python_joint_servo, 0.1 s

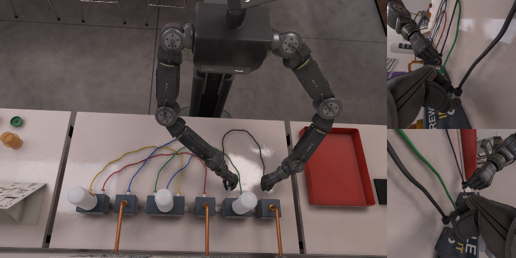R joints 36 8 -79 60 20 -17 -28, 512 81 41, 62 -1 -79, 1 100 0, 5, tips 13 27 104, 13 51 105, 6 38 53, -9 36 47, -18 35 43. L joints 49 48 -100 67 1 19 8, 511 258 43, 58 0 -81, 0 100 0, 5, tips 13 -26 105, 14 -49 106, 5 -38 53, -9 -36 47, -18 -35 43. Torso joints 870. Base. Camera 785 -166 1381, -40 5 -92, -2 100 6
right.servo_j([0.631, 0.139, -1.383, 1.054, 0.353, -0.295, -0.492])
right.gripper.move(0.005)
right.move_thumb(0.013, 0.027, 0.104)
right.move_index(0.013, 0.051, 0.105)
right.move_middle(0.006, 0.038, 0.053)
right.move_ring(-0.009, 0.036, 0.047)
right.move_little(-0.018, 0.035, 0.043)
left.servo_j([0.847, 0.842, -1.752, 1.178, 0.016, 0.326, 0.136])
left.gripper.move(0.005)
left.move_thumb(0.013, -0.026, 0.105)
left.move_index(0.014, -0.049, 0.106)
left.move_middle(0.005, -0.038, 0.053)
left.move_ring(-0.009, -0.036, 0.047)
left.move_little(-0.018, -0.035, 0.043)
torso.move(0.870)
base.move(0.000, 0.000, 0.000)

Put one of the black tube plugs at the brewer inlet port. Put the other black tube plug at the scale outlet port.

right.servo_j([0.691, 0.112, -1.442, 0.968, 0.441, -0.244, -0.508])
right.gripper.move(0.000)
right.move_thumb(0.013, 0.036, 0.101)
right.move_index(0.014, 0.041, 0.102)
right.move_ring(-0.009, 0.035, 0.047)
left.servo_j([0.875, 0.797, -1.773, 1.102, 0.010, 0.357, 0.167])
left.gripper.move(0.000)
left.move_thumb(0.014, -0.036, 0.102)
left.move_index(0.015, -0.039, 0.102)
